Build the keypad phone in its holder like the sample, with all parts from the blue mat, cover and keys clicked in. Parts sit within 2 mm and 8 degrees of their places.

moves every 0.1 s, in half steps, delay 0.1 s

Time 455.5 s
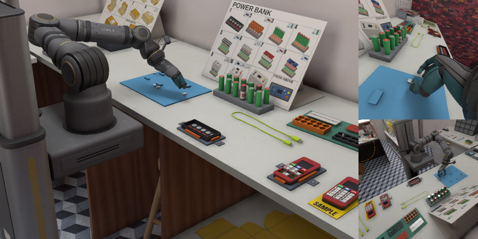C526 R498651625543587523548500412007t515525591i515554592m506536562e395595601

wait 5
R502500498
hold
R504500499
hold
hold
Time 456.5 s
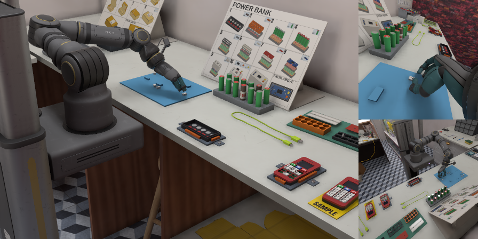C526 R498652626543587523548500412007t515525591i515554592m506536562e395596602

R502500498
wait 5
R508504499
R514510500500502500500
R516516501
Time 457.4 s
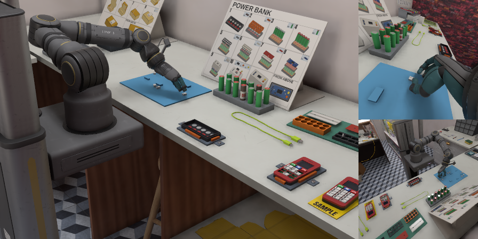C526 R499653626543587523548500412007t515525591i515554592m506536562e396596602

R516518501
R512518500
R508516499
R504512499
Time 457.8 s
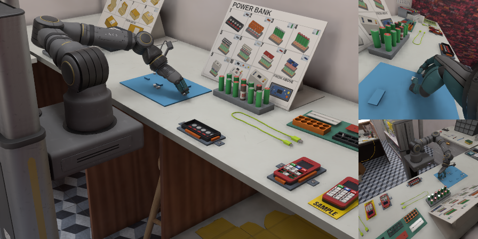C526 R501655626543587523547500412007t515525591i515554592m506536562e398598604

hold
R502504498
hold
Rt499506500i500495500
